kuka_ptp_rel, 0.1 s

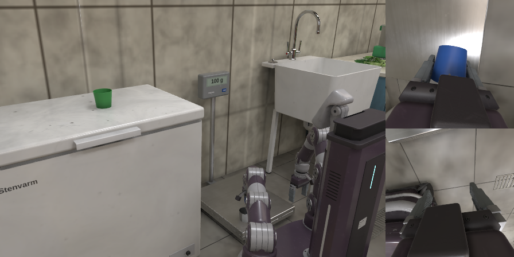R joints 35 -2 28 119 0 36 -35, 289 -346 308, -1 1 -100, 0 -100 -1, 94. L joints -41 72 -5 62 13 29 -71, 524 -239 178, 23 -33 -92, -94 16 -29, 71. Torso joints 23. Camera -623 989 1284, 76 -54 -36, -58 -82 0

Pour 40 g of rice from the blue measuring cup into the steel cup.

L: PTP_REL {A1 0.55, A2 -0.89, A3 0.85, A4 1.35, A5 4.58, A6 -1.97, A7 -4.23}
L: GRIP(61.2)
